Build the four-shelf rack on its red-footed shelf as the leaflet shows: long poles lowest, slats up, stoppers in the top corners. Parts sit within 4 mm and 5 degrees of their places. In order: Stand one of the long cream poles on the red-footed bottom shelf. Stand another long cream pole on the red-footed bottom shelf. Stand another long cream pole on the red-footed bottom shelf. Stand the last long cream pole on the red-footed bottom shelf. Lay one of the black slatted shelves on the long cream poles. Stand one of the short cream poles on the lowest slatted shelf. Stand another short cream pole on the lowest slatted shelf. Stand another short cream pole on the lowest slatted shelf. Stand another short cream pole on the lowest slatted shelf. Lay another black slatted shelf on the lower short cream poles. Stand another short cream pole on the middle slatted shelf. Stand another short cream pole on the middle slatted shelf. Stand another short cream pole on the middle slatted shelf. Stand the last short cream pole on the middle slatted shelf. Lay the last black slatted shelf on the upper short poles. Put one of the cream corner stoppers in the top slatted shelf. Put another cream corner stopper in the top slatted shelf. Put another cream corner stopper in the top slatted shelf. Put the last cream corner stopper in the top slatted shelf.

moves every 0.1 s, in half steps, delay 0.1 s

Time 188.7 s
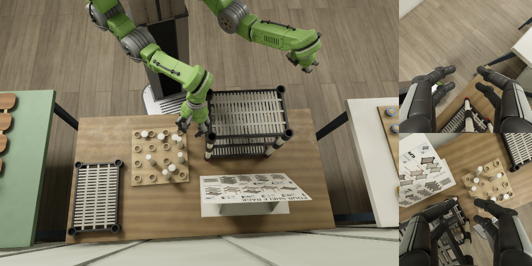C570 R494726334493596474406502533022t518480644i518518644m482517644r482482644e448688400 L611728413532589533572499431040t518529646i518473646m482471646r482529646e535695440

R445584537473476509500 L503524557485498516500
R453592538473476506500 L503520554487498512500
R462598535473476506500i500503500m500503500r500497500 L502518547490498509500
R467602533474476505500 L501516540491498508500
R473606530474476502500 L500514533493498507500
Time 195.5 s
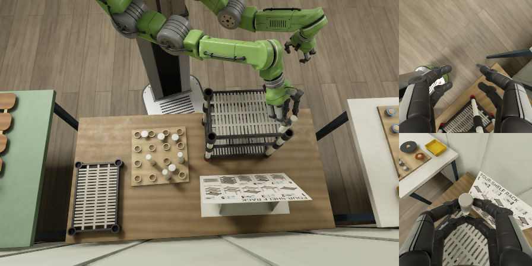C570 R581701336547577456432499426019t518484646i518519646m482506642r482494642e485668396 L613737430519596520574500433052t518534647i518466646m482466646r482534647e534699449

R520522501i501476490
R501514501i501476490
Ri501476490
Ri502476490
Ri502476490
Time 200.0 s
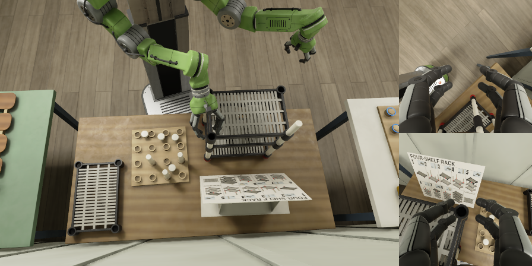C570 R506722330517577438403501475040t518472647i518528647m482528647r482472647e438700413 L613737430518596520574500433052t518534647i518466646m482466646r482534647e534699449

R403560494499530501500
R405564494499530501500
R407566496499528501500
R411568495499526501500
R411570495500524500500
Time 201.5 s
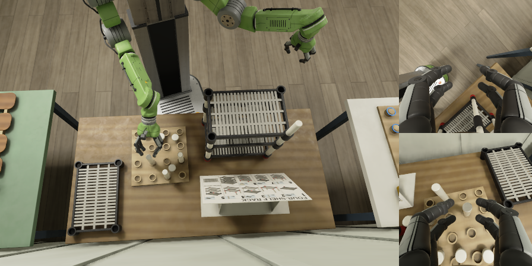C570 R446777326492576436401500513040t518472647i518528647m482528647r482472647e418713434 L613737430518596520574500433052t518534647i518466646m482466646r482534647e534699449

R497502500
hold
hold
R499512501t500501500i500498500m500499500r500501500
R500526503t500508498i500488497m500489497r500511497
R500540503t500502500i500497500m500498500r500502500
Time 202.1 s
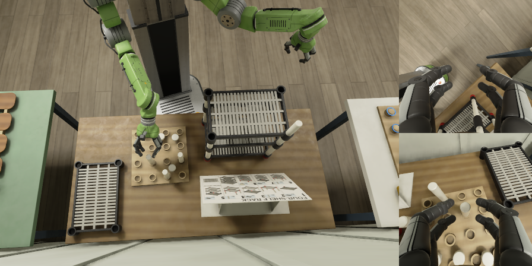C570 R446778326492576435401500513040t518472647i518527647m482528647r482472647e418713434 L613737430518596520574500433052t518534647i518466646m482466646r482534647e534699449

R499548501t500506499i500491498m500492498r500508498
R499542501t500514496i500482493m500481494r500518494
R499528501t500500501i500503501m500501501r500499501
R499516501m500506502
R497514506i500505503m500505504r500494504
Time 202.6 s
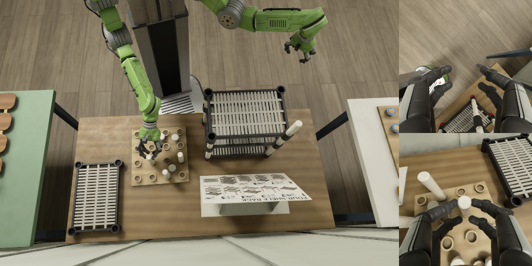C570 R446787325492575435401500513021t518480645i518517644m482512643r482488643e419715431 L613737430518596520574500433052t518534647i518466646m482466646r482534647e534699449

R499504501t500499500m500498501r500502501
R499502501500498500500m500496501
Rm500495500r500505500
R499498501t500506499i500490497m500492498r500507498
Rt500519493i500472488m500475488r500524489
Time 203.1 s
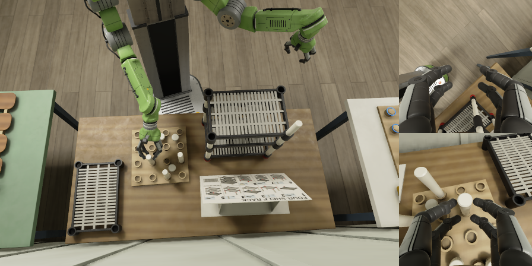C570 R446790326492576435401500512029t518477646i518522647m482517647r482483646e419715431 L613737430518596520574500433052t518534647i518466646m482466646r482534647e534699449

Rt500504500i500495499m500499500r500501500
R499494501t500506498i500492497m500495498r500505498
R499476501t500518492i500475488m500482490r500518491
R499456501t500530484i500460475m500466476r500533477
R501444501m500469478
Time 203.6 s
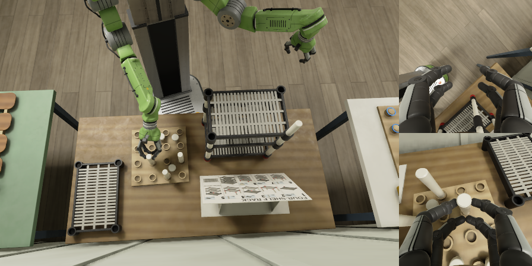C570 R446786326492576435401500512019t518481646i518516645m482505643r482494643e418714433 L613737430518596520574500433052t518534647i518466646m482466646r482534647e534699449

R506436503500498500500i500461476m500469479r500530479
R518422505500492500500t500528486i500461477m500470480r500530481
R529410508500488500500
R541402512500486500500t500527486i500462477r500529481
R545400513500486500500
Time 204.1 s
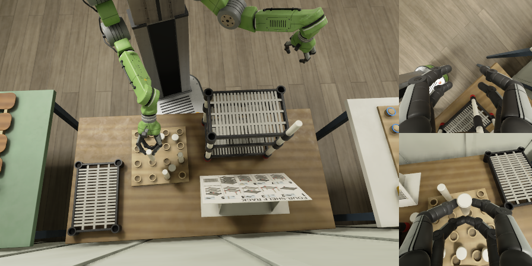C570 R450769327495576435400500507018t518482645i518516645m482504643r482495643e417711435 L613737430518596520574500433052t518534647i518466646m482466646r482534647e534699449

R549400515501482499500t500526487i500463479m500471481
R552402518501480499500m500472481r500528481
R557406521500478500500r500528482
R561408522500478500500
R563410524500478500500
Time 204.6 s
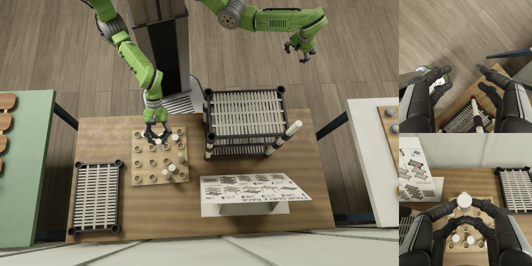C570 R465742332507576435401500489018t518482645i518516645m482504643r482495643e416706433 L613737430518596520574500433052t518534647i518466646m482466646r482534647e534699449

R567412526500476500500
R571420527501474499500t500525488i500464480m500473482r500527483
R572422529501474499500
R577426530500474500500
R579430533500472500500
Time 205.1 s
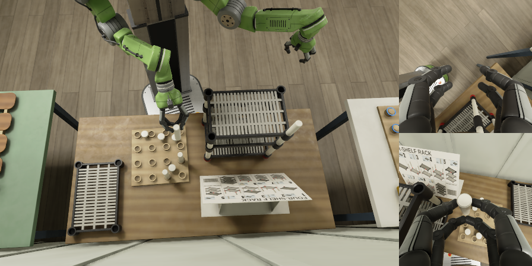C570 R484720338521576438405500468018t518482645i518516645m482504643r482495643e421701427 L613737430518596520574500433052t518534647i518466646m482466646r482534647e534699449

R583434535501472499500
R585438536501472499500
R587444539501472499500
R589450541500472500500
R592456541500472500500
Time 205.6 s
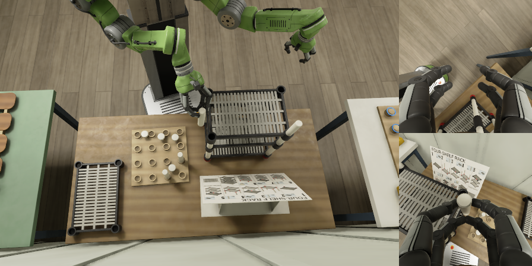C570 R507705347535576445416500446018t518482645i518516645m482504643r482495643e432695419 L613737430518596520574500433052t518534647i518466646m482466646r482534647e534699449

R593462542500472497500
R594466544500472497500
R596472545500474497500
R599478545501474499500
R599486545501474499500
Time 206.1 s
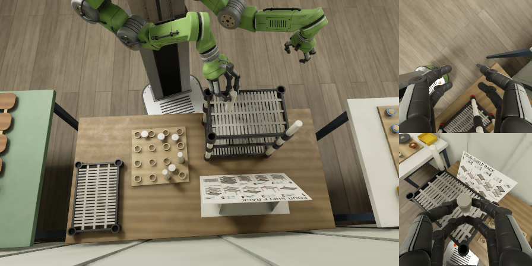C570 R533696359547576455431500428018t518482645i518516645m482504643r482495643e447689414 L613737430518596520574500433052t518534647i518466646m482466646r482534647e534699449

R599492545500476497500
R597498547499478499500
R596504548499478499500
R596510548500480497500
R596518548500482497500
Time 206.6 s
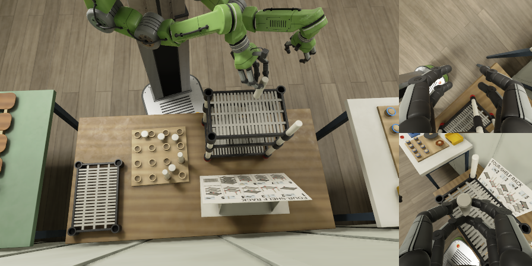C570 R557695369554577464445499416018t518482645i518516645m482504643r482495643e459685413 L613737430518596520574500433052t518534647i518466646m482466646r482534647e534699449

R594522547500484497500
R583526543500486497500
R568528536500488497500
R541526524
R517522509
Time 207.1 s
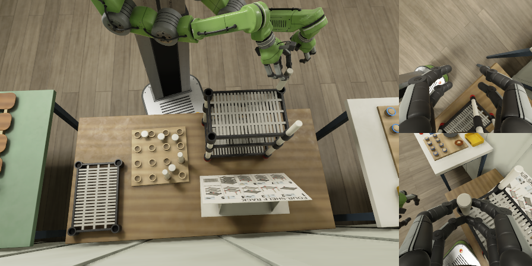C570 R580701381558577472457499410018t518482645i518516645m482504643r482495643e473681414 L613737430518596520574500433052t518534647i518466646m482466646r482534647e534699449

R503514503500498497500
hold
R496500501
hold
hold
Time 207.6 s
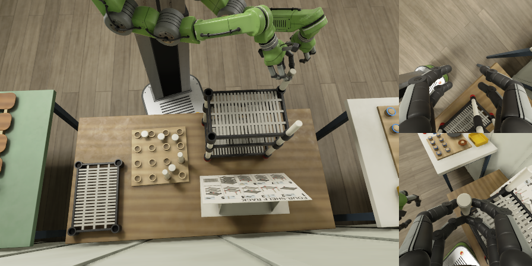C570 R583704382559576473459500409018t518482645i518516645m482504643r482495643e474682415 L613737430518596520574500433052t518534647i518466646m482466646r482534647e534699449

hold
R496506501
R496514501
R497522500
R497524500
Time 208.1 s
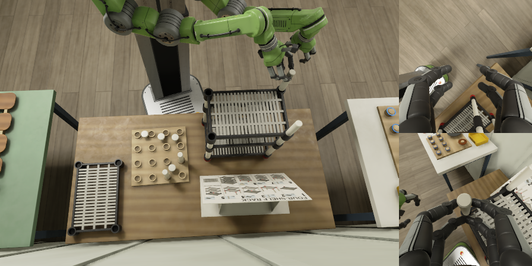C570 R583707382559576473459500409018t518482645i518516645m482504643r482495643e474684415 L613737430518596520574500433052t518534647i518466646m482466646r482534647e534699449

R497528500
R497526500
R496514501
R496504501
R496500501
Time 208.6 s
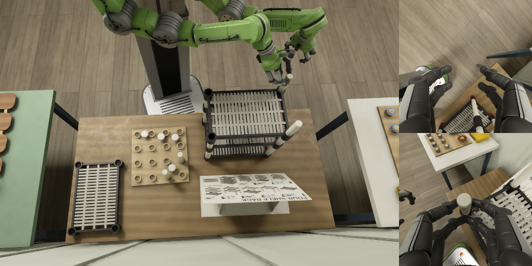C570 R583712382559576473459500409018t518482645i518516645m482504643r482495643e473686415 L613737430518596520574500433052t518534647i518466646m482466646r482534647e534699449

hold
Rt500519492i499472487m500479488r500521488
Rt500507498i500490497m500492497r500508497
Rt500499500i500501500m500501500r500499500
Rt500499500
Rt500498499i500501499m500501499r500499499
Rt500498500i500501500m500502500r500498500
R497496500t500494500i500505500m500507501r500493501
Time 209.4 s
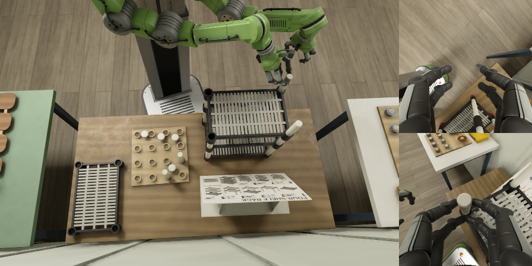C570 R583712382559576473459500409023t518479645i518519646m482507643r482492643e473686415 L613737430518596520574500433052t518534647i518466646m482466646r482534647e534699449

R499476501t500487501i500513501m500520503r500481503
R499458501t500483501i500517501m500526503r500475503
R496452501m500523502r500478502
R487460498t500495500
R465472491m500507500r500493500
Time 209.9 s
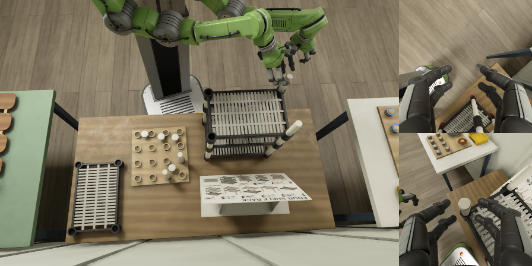C570 R583705381559576473459500409057t518462646i518534647m482532647r482468647e474683414 L613737430518596520574500433052t518534647i518466646m482466646r482534647e534699449

R437482482500502500500i500502500
R412490472500506500500
R397494467500512500500t500502500i500497500m500497500r500503500
R393500466501516501500t500505500i500495500m500495500r500505500
R391506464500518503500
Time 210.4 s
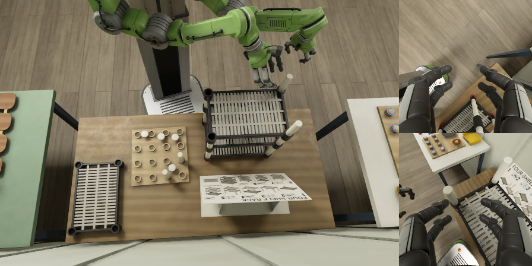C570 R563702375558575470454500411056t518463646i518536647m482535647r482465647e459689414 L613737430518596520574500433052t518534647i518466646m482466646r482534647e534699449

R394512461500520503500t500505500i500495500m500495500r500505500
R396516460500522503500t500505500i500495500m500495500r500505500
R398522460501524501500
R399526457501526501500t500503500i500494499m500494499r500506499
R399532457500526503500t500510498i500484496m500485496r500515496
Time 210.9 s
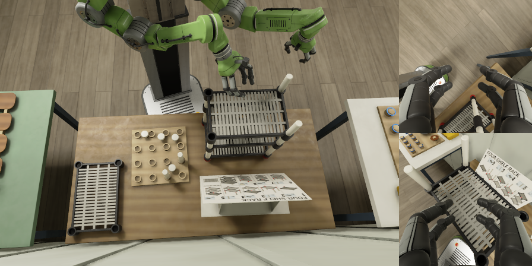C570 R539705366552576462440501420043t518470646i518529647m482529647r482471647e444694417 L613737430518596520574500433052t518534647i518466646m482466646r482534647e534699449

R400538456500526503500t500502500i500497500m500497500r500503500
R404544455499528501500t500499501i500504501m500504501r500496501
R409548454499530501500
R411554454499530501500
R414562454500528500500i500502500
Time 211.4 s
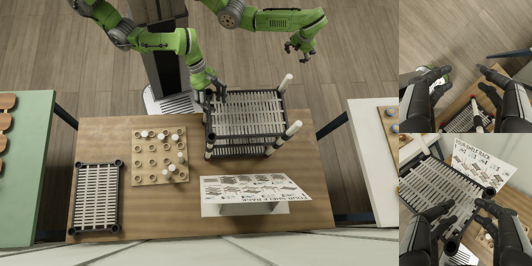C570 R512717353540576450422500438038t518472647i518527647m482527646r482473646e427701423 L613737430518596520574500433052t518534647i518466646m482466646r482534647e534699449

R421568456500528500500
R427572456499528501500
R433576456499526501500
R438582456499526501500
R447586459497524500500
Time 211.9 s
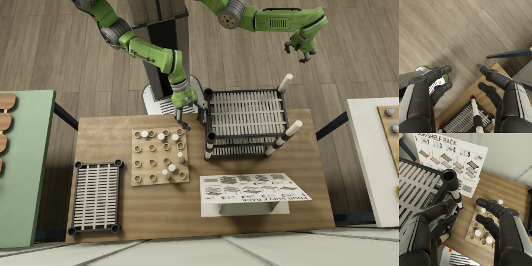C570 R495733342528577442410500456040t518472647i518528647m482528647r482472646e421705427 L613737430518596520574500433052t518534647i518466646m482466646r482534647e534699449

R452592463497522500500
R460596466499522499500
R467600467497520500500
R476604473499518501500
R482602481499514501500
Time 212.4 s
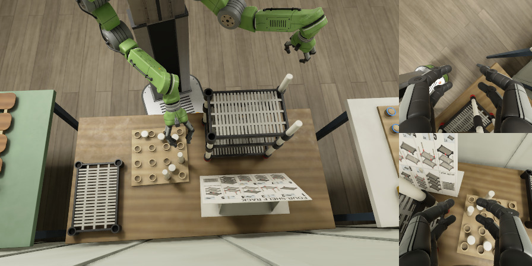C570 R482760331515576437403500476040t518472647i518528647m482528647r482472646e421712427 L613737430518596520574500433052t518534647i518466646m482466646r482534647e534699449

R491584490499510499500
R494562497499506499500
R499532501
hold
hold
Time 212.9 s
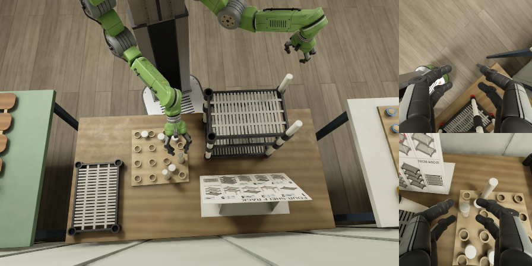C570 R481777329511576436401500483040t518472647i518528647m482528647r482472646e423714425 L613737430518596520574500433052t518534647i518466646m482466646r482534647e534699449

hold
R499512501t500504500i500497500m500497500r500503500
R499526501t500504499i500496499m500496499r500504499
R499540501t500512496i500483495m500483495r500516495
R500546500t500502500i500499500m500499500r500501500
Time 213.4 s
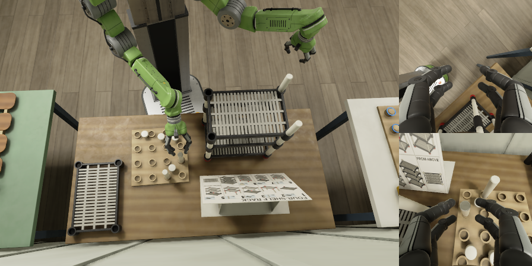C570 R481780329511576436401500483034t518476647i518525646m482525646r482475646e423715424 L613737430518596520574500433052t518534647i518466646m482466646r482534647e534699449

R497542503t500508498i500490498m500490498r500510498
R497528503t500495502i500506503m500506503r500494503
R499516501i500504502
R499510501t500497502i500504502m500502502r500499502
R499504501t500499500i500501500m500496500r500504500
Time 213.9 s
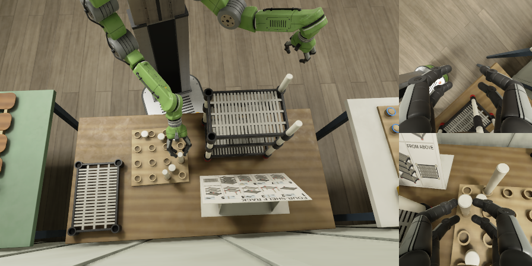C570 R481789329511576436401500483029t518477646i518522647m482522647r482478646e424716423 L613737430518596520574500433052t518534647i518466646m482466646r482534647e534699449

Rr500505500
Rm500495500r500505500
Rm500498500r500502500
Rt500513496i500482494m500484493r500517493
Rt500501500i500498500m500498500r500502500
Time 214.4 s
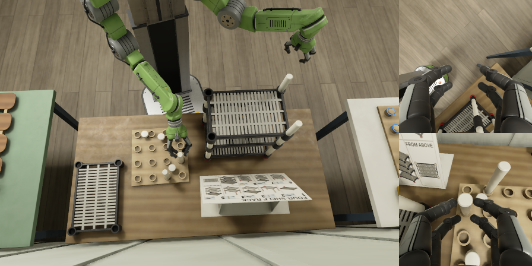C570 R481789329511576436401500483029t518477646i518522646m482516647r482484647e424716423 L613737430518596520574500433052t518534647i518466646m482466646r482534647e534699449

Rt500503501i500497501m500500501r500500501
R499490501t500509497i500487496m500492497r500508497
R499468501t500522490i500469484m500472484r500528484
R499440499t500530483i500459473m500462473r500538473
R499412496t500527485i500462476m500470479r500530479
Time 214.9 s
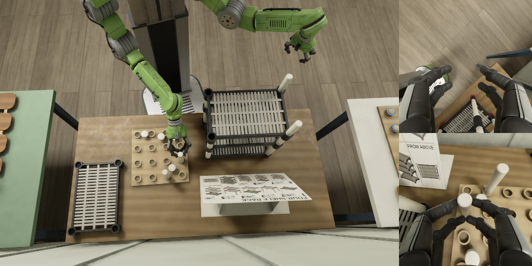C570 R481785329511576436401500483019t518482645i518517645m482505642r482495643e423715424 L613737430518596520574500433052t518534647i518466646m482466646r482534647e534699449

R502394493500502500500t500528486i500461477m500470480r500530480
R506384489500504500500
R512384486500504500500
R516384488500506500500
R520384490501506501500t501526487i500462478m500471481
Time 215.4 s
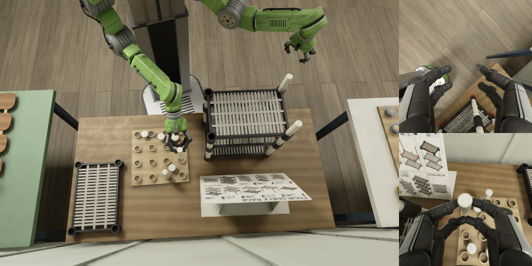C570 R482761327510576435401501485018t518483645i518517645m482505642r482495642e423712424 L613737430518596520574500433052t518534647i518466646m482466646r482534647e534699449

R524384491501506501500r500529481
R530386494500506500500i500463479m500472482
R534386499500508500500t500525488r500528482
R541388503
R548392508500506500500
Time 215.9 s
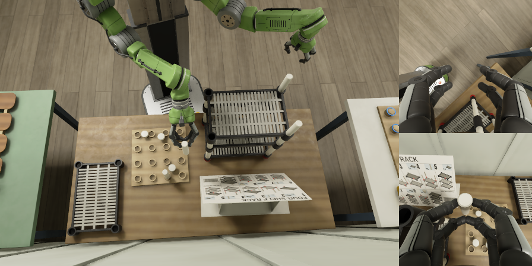C570 R489731325507576435401500490018t519483645i518517645m482505643r482495643e431705417 L613737430518596520574500433052t518534647i518466646m482466646r482534647e534699449

R556398514500506500500
R566406521500506500500i500464480m500473483
R571420527500504500500
R572444531500504500500t500524488r500527483
R561470531
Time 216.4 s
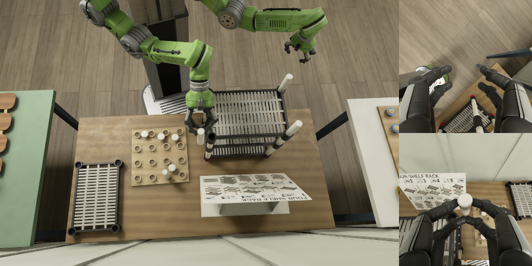C570 R505707328504576435400500495018t519483645i518517645m482505643r482495643e446694409 L613737430518596520574500433052t518534647i518466646m482466646r482534647e534699449

R536494521i500465480
R512508510
R500508503
hold
hold
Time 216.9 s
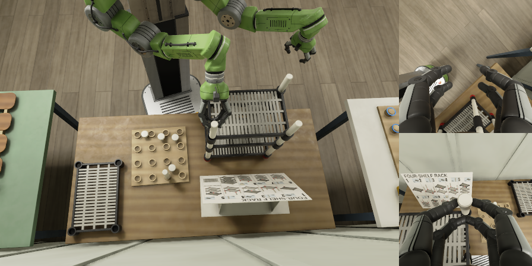C570 R514704333503576435400500496018t519483645i518517645m482505643r482495643e452691408 L613737430518596520574500433052t518534647i518466646m482466646r482534647e534699449

hold
R497506503
R496514504
R496522504
R497526503
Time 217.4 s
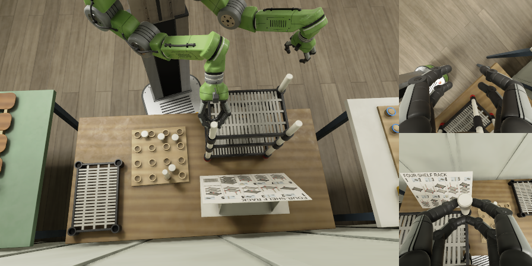C570 R514706333503576435400500496018t519483645i518517645m482505643r482495643e452692409 L613737430518596520574500433052t518534647i518466646m482466646r482534647e534699449

R497528500
R497526500
hold
R497504503
hold
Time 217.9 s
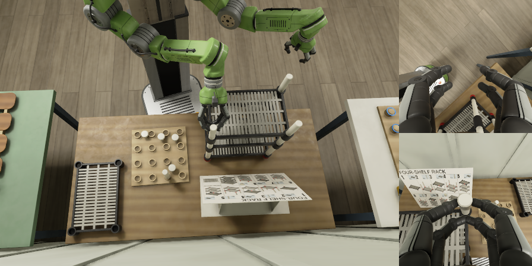C570 R514712333503576435400500496018t519483645i518517645m482505643r482495643e450695409 L613737430518596520574500433052t518534647i518466646m482466646r482534647e534699449

hold
Rt500519492i501472487m500479488r500521488
Rt500507498i500490497m500492497r500508497
Rt500499500i500501500m500501500r500499500
Rt500499500
Rt500498499i500501499m500501499r500499499
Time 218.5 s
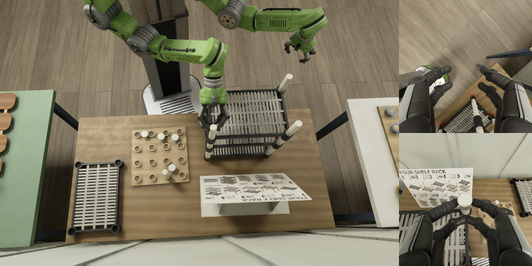C570 R514712333503576435400500496021t519481646i518518646m482506644r482493644e450695409 L613737430518596520574500433052t518534647i518466646m482466646r482534647e534699449

R499496501t500498500i500502500m500502500r500498500
R499478501t500494500i500506500m500508501r500493501
R497458500t500488501i500513501m500519503r500481503
R494452503t500483501i500517501m500525503r500475503
R488458505i500513501m500522502r500478502
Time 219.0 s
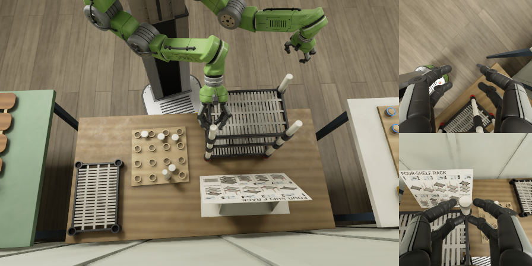C570 R514707333503576435400500496039t519472646i518527646m482518645r482482645e452692409 L613737430518596520574500433052t518534647i518466646m482466646r482534647e534699449

R467466511t500494501m500514501r500486501
R440476514t500499500m500507500r500493500
R416496509
R404518501499502501500t500503500i500497500m500497500r500503500
R404542490499504501500t500505500i500495500m500495500r500505500
